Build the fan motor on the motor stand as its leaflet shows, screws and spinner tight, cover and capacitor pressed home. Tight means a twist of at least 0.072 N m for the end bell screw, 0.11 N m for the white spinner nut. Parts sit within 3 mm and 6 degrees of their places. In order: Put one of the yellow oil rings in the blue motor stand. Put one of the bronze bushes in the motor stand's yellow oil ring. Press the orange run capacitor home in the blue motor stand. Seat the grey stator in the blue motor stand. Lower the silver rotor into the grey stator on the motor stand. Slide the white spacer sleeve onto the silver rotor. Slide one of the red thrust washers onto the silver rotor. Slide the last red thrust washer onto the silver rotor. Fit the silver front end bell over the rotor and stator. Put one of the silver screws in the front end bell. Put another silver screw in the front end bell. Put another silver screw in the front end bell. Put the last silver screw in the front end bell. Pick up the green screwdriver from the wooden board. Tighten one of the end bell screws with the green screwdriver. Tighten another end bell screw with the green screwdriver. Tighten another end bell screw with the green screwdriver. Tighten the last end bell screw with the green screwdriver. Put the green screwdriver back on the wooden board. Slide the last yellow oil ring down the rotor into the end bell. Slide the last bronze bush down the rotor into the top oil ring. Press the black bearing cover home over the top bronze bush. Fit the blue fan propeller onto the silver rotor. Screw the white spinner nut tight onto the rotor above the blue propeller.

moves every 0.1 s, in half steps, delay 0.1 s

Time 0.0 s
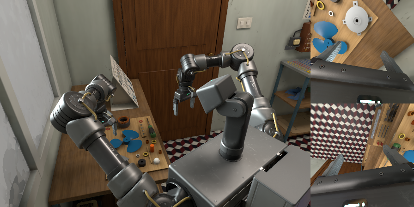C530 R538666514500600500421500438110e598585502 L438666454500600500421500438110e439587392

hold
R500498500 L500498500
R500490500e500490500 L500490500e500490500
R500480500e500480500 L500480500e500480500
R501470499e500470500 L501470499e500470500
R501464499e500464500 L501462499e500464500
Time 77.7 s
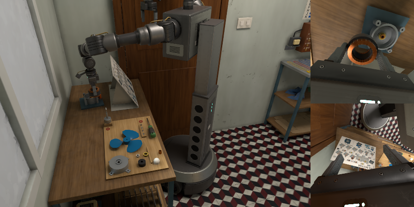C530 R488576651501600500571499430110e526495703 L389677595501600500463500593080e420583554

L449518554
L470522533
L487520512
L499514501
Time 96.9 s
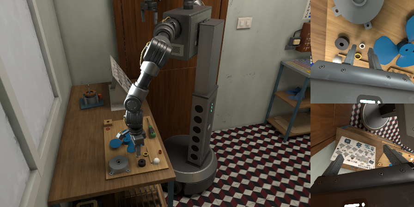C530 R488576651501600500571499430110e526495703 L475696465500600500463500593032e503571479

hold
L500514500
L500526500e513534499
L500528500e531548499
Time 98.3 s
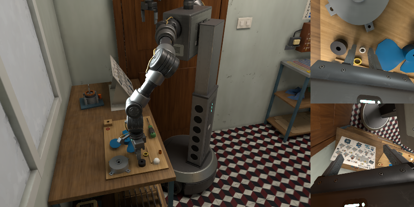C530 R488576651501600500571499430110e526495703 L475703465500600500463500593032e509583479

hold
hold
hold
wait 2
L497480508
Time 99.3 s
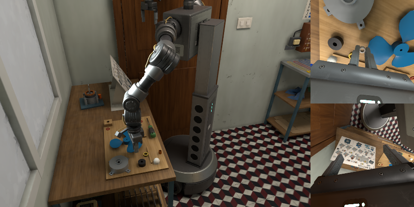C530 R488576651501600500571499430110e526495703 L469693475500600500463500593015e509576479

L438476589e459500502
L435488592e447506505
L435494592e434512508
L436500593e427516512
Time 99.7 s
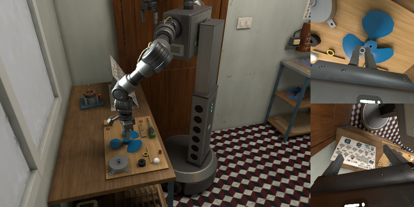C530 R488576651501600500571499430110e526495703 L458691491500600500463500593015e499576480

L436500596e420514516
L435498595e405504524
L435498592e388490534
L435498595e378482544
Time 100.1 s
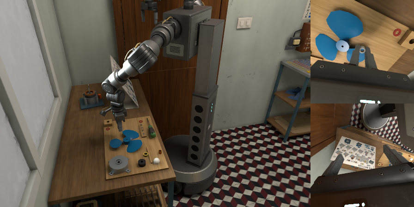C530 R488576651501600500571499430110e526495703 L443690512500600500463500593015e480577484

L437502595e387492548
L439500596
L437500595
L438496592
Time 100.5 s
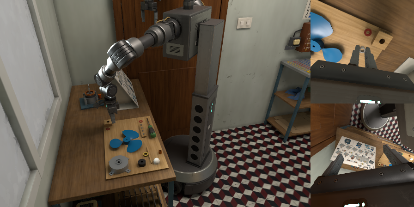C530 R488576651501600500571499430110e526495703 L432691529500600500463500593015e459577495

L436494593
L436486593
L438476589
L439464588
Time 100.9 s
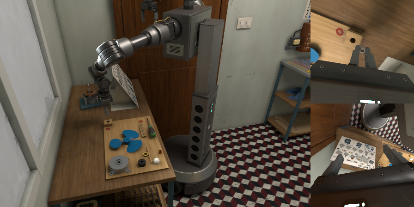C530 R488576651501600500571499430110e526495703 L417687550500600500463500593015e445580507

L442454585
L445446582
L445442579
L445440579e453476567
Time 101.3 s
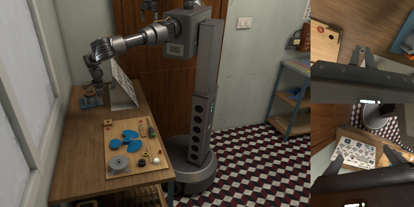C530 R488576651501600500571499430110e526495703 L407678564500600500463500593015e435578519

Re499502501 L445440579e454466571
L445440579e455464573
L447440578
L447440581
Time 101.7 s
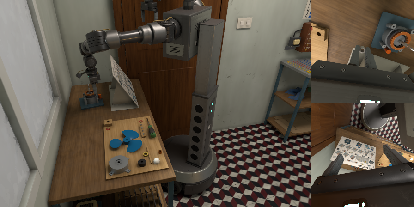C530 R488576651501600500571499430110e526495703 L396666580500600500463500593015e426572534

L447446581e468466586
L444458584e470462595
L442472582e474472599
L450496573
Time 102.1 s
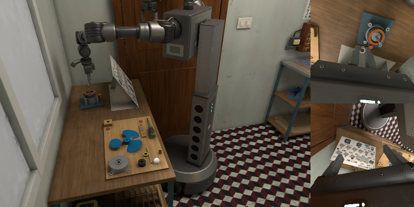C530 R488576651501600500571499430110e526496703 L385657597500600500463500593015e420565553

L460518558
L477530534
L489526515
L497518503
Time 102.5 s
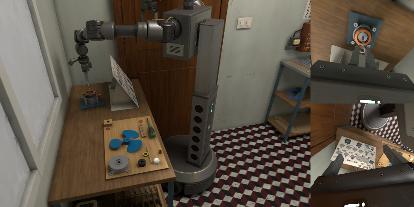C530 R488576651501600500571499430110e526495703 L379661605500600500463500593015e418568564

L501514499
L501512499
L500510500
hold
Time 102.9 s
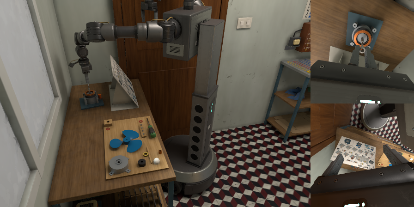C530 R488576651501600500571499430110e526495703 L379664605500600500463500593015e418570564

hold
hold
hold
L501502501
L501508501
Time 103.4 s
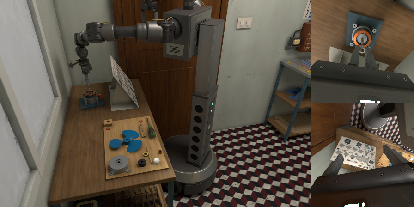C530 R488576651501600500571499430110e526496703 L379664605500600500463500593015e418570564

L501512501
L500512500
L500512500
L501512499
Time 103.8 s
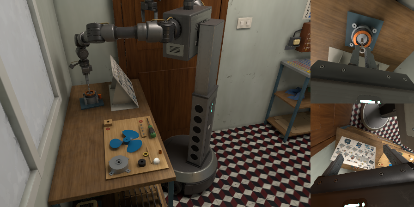C530 R488576651501600500571499430110e526496703 L379666605500600500463500593015e418572565

L500512500
L500510500
L500512500
L500512500
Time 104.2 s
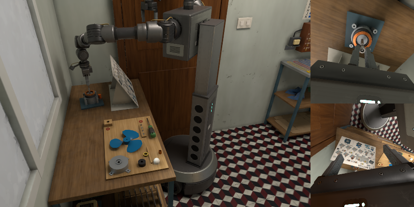C530 R488576651501600500571499430110e526496703 L379669605500600500463500593015e418573565

L500512500
L501512501
L501512501
L501512501
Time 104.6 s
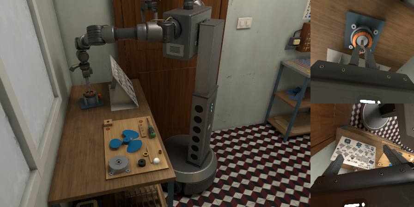C530 R488576651501600500571499430110e526496703 L379671605500600500463500593015e418575566

L500512500
L500512500
L500510500
L500508500
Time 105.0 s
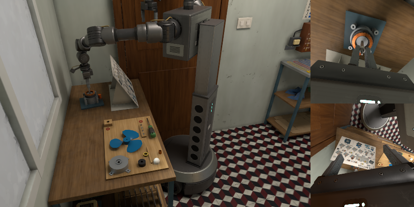C530 R488576651501600500571499430110e526496703 L379674605500600500463500593015e418576567

hold
L500502500
L500504500
L501506499
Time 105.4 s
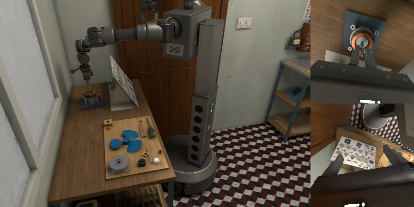C530 R488576651501600500571499430110e526496703 L379675605500600500463500593015e418577567

L501508499
L500510500
L500512500
L500512500
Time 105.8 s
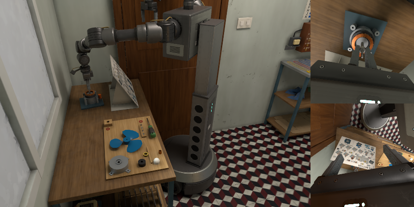C530 R488576651501600500571499430110e526496703 L379677605500600500463500593015e418578567

L500512500
L500512500
L501512501
L501512501
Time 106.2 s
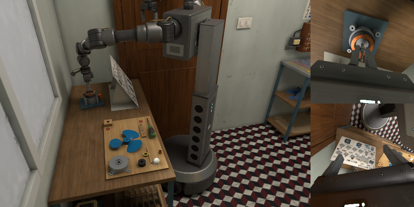C530 R488576651501600500571499430110e526496703 L379679605500600500463500593015e418580568

L501512501
L500512500
L500512500
L500510500
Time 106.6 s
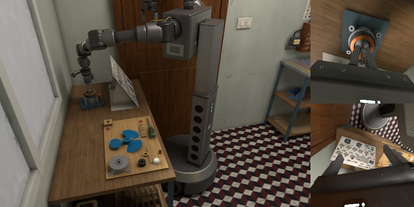C530 R488576651501600500571499430110e526496703 L379682605500600500463500593015e418582569

L500510500
L500512500
L500512500
L500512500
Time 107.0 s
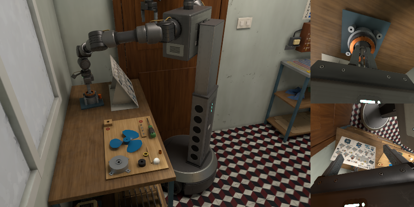C530 R488576651501600500571499430110e526496703 L379684605500600500463500593015e418583569

L500508500
hold
hold
L501500499500500500510
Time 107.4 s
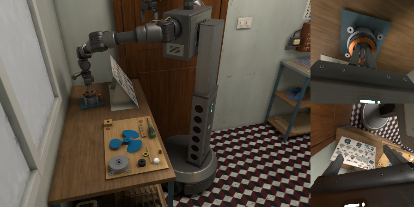C530 R488576651501600500571499430110e526496703 L379686605500600500463500593015e418584570

L501500499500500500509
L500500500
hold
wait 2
L500478500
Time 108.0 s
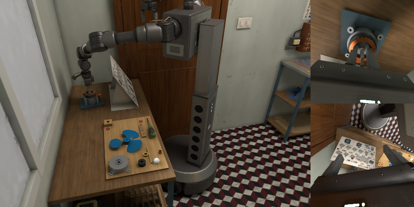C530 R488576651501600500571499430110e526496703 L379686605500600500463500593024e418584570

L500452500
L500420500
L506404497500500500516e496434474
L517402480
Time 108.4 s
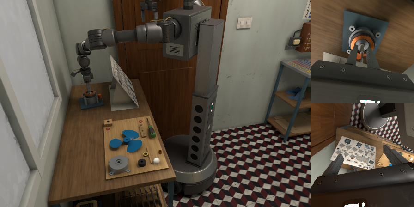C530 R488576651501600500571499430110e526495703 L379675605500600500463500593024e418575565

L530418459
L547450433
L561478418
L569496410
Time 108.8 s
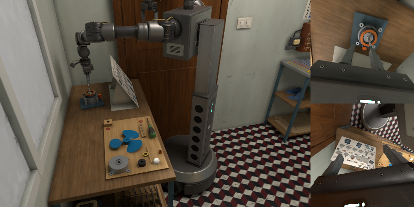C530 R488576651501600500571499430110e526495703 L386661595499600500463500593040e421567548

L575498413
L579500417
L582498420e548500407
L586494425e554500408
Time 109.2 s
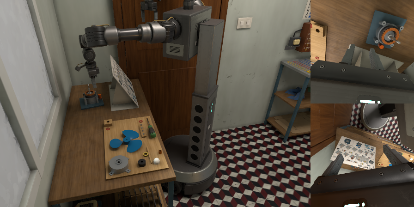C530 R488576651501600500571499430110e526495703 L401660578500600500463500593040e430568527

L587488429e558504415
L590482432e564510415
L591480436e566510424
L593498442
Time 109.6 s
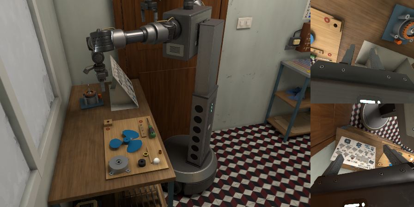C530 R488576651501600500571499430110e526495703 L419658564499600500463499593040e442569509

L592522449
L586546455
L583562460
L580572466
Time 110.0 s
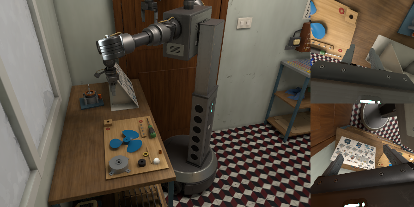C530 R488576651501600500571499430110e526495703 L437663554500600500463500593040e454574499

L579574468
L582572471
L582570474
L585572477
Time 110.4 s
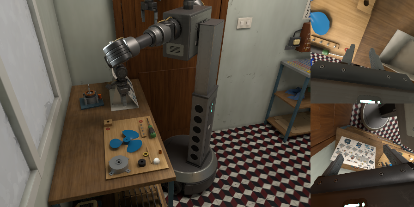C530 R488576651501600500571499430110e526495703 L453678547500600500463500593040e459577495

L580572478
L575566481
L564558485e497522506
L546544491e498522507
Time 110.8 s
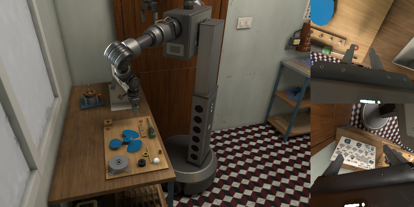C530 R488576651501600500571499430110e526495703 L470694543500600500463500593040e458581496

L529530496e498522507
L513516499e500512503
hold
hold
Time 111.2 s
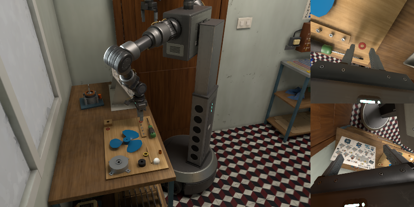C530 R488576651501600500571499430110e526496703 L474698542500600500463500593040e458584497

hold
hold
L501502499
L500506500
L501510501
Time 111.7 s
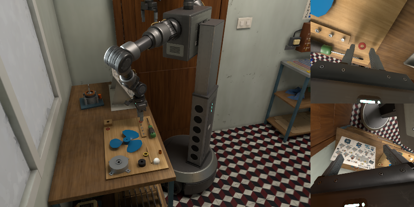C530 R488576651501600500571499430110e526496703 L474698542500600500463500593040e458584497

L501512501
L501512499
L500510500
L501510501
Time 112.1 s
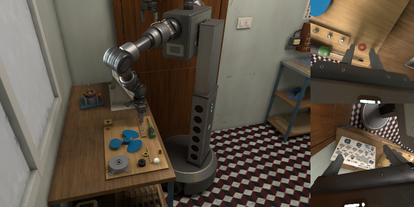C530 R488576651501600500571499430110e526496703 L474701542500600500463500593040e457586498

L501510501
L501510499
L500510500
L500508500
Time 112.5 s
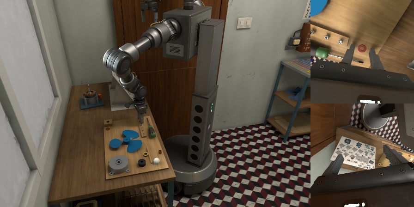C530 R488576651501600500571499430110e526496703 L474703542500600500463500593040e456587499

hold
L500502500
L500502500
L501504501
L500500500
hold
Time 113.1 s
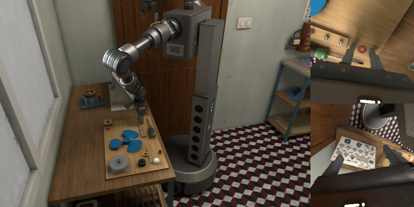C530 R488576651501600500571499430110e526496703 L474703542500600500463500593040e455588499

L500500500
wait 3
L500500500500500500479
hold
L500498500
hold
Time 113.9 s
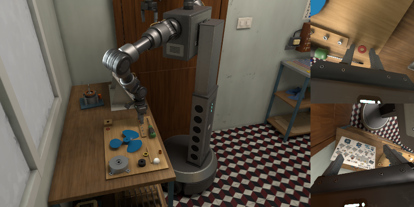C530 R488576651501600500571499430110e526496703 L474703542500600500463500593032e455587499

hold
hold
hold
L501500501500500500496
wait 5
L487482498
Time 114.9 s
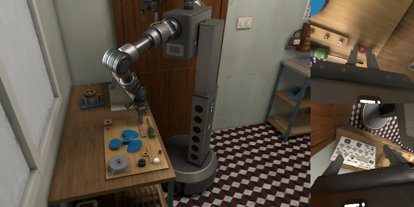C530 R488576651501600500571499430110e526496703 L474703542500600500463500593023e455588499

L470466497
L436464498
L408474503
L389484509
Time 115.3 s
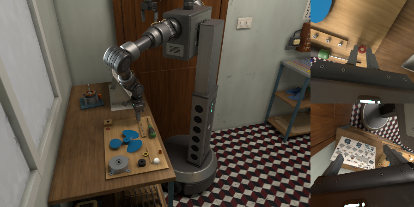C530 R488576651501600500571499430110e526496703 L465698542500600500463499593023e457582497

L384488519
L385484528
L389476536
L396472543
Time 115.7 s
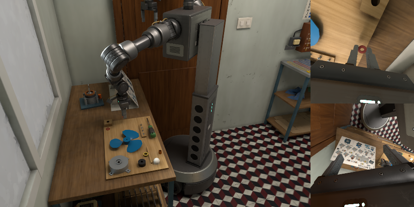C530 R488576651501600500571499430110e526496703 L443695546500600500463500593023e451583502

L400468548e450502549
L404462555
L409454561
L416448563
